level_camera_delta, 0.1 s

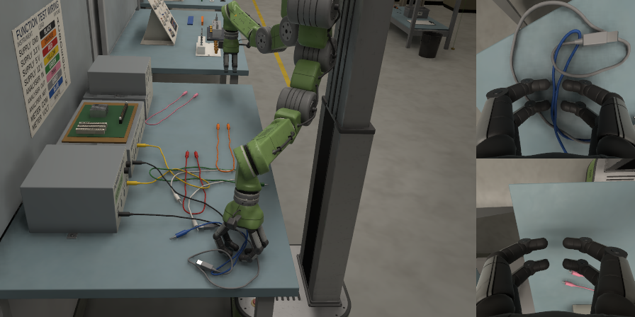R -3 687 1992, 0 100 0, 6 0 -100, 20, tips 18 -18 131, 18 18 130, -18 18 130, -18 -18 130. L 38 780 899, -7 98 -18, -91 1 41, 16, tips 18 16 130, 18 -16 130, -18 -16 131, -18 16 130. Base. Camera 781, 2 49 87, 100 -5 0

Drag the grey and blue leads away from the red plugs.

R500500500500500500501t500500500i500500500m500500500r500500500 L500501501500500500492t500495500i500505500m500505500r500496500 B500500500
